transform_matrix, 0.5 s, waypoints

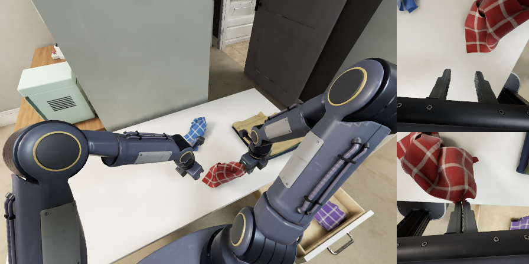R 285 -387 917, 0 1 -100, 13 -99 -1, 2. L 376 -174 916, 7 -23 -97, -94 -33 1, 40. Base. Head -26 49. Camera 43 -36 1576, 59 -29 -75, -44 -90 0
right matrix: 0.992 0.129 -0.005 0.285 0.129 -0.992 0.007 -0.387 -0.004 -0.007 -1.000 0.917; gripper: 0.002
left matrix: 0.322 -0.944 0.073 0.376 -0.915 -0.330 -0.231 -0.174 0.243 0.008 -0.970 0.916; gripper: 0.040
base: 0.000 0.000 0.000
head: -0.451 0.849

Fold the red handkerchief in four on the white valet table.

right matrix: 0.991 0.130 -0.004 0.285 0.130 -0.991 0.007 -0.386 -0.003 -0.007 -1.000 0.917; gripper: 0.000
left matrix: 0.407 -0.911 0.063 0.362 -0.898 -0.411 -0.154 -0.202 0.166 0.006 -0.986 0.890; gripper: 0.037
